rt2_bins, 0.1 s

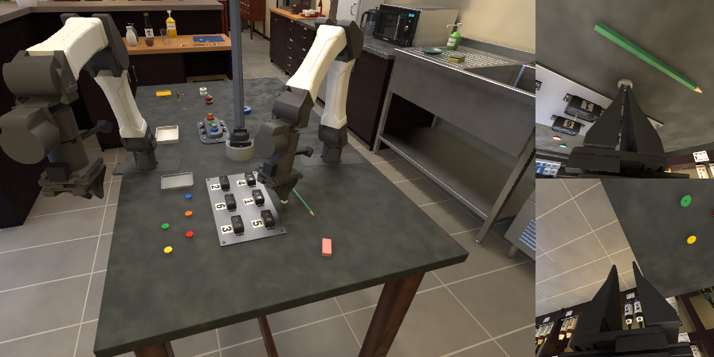R 380 -308 984, 6 0 -100, 1 100 0, 20. L 273 111 867, 15 -18 -97, 79 62 1, 4. Camera 920 -6 1375, -82 9 -56, 10 100 2

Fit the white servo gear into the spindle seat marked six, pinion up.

0 128 128 128 128 128 128 185 128 128 132 128 128 128 255
